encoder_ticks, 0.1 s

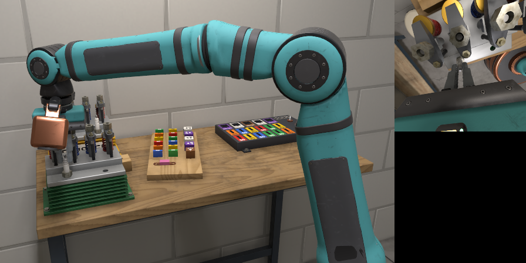R joints -41 10 88 0 82 -123, 583 462 140, 0 0 -100, -27 -96 0, 11. Base. Camera -335 613 531, 82 -46 -35, -49 -87 0
1576,2159,3052,2050,2981,651,11,0,0,2048

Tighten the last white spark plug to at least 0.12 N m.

1577,2159,3053,2051,2979,1089,0,0,0,2048
